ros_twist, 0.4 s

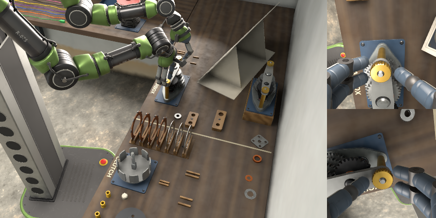R 519 93 944, -1 -2 -100, -41 -91 3, 30, tips 0 -24 145, 12 23 146, -12 24 146. L 561 253 943, -3 1 -100, 93 -38 -3, 32, tips 0 25 146, 12 -24 147, -12 -24 146. Base. Camera 609 -948 1863, -7 69 -72, 100 9 -1

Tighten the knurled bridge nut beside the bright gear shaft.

right_twist: {linear: {x: 0.000, y: 0.001, z: 0.009}, angular: {x: 0.00, y: 0.00, z: 1.06}}
right_gripper: {position: 0.031}
right_thumb: {thumb_x: 0.000, thumb_y: -0.003, thumb_z: 0.001}
right_index: {index_x: 0.000, index_y: 0.003, index_z: 0.000}
right_middle: {middle_x: 0.000, middle_y: 0.000, middle_z: 0.003}
left_twist: {linear: {x: 0.000, y: 0.000, z: 0.000}, angular: {x: 0.00, y: 0.00, z: 0.00}}
left_gripper: {position: 0.033}
left_thumb: {thumb_x: 0.000, thumb_y: 0.000, thumb_z: 0.000}
left_index: {index_x: 0.000, index_y: 0.000, index_z: 0.000}
left_middle: {middle_x: 0.000, middle_y: 0.000, middle_z: 0.000}
cmd_vel: {linear: {x: 0.000, y: 0.000}, angular: {z: 0.000}}
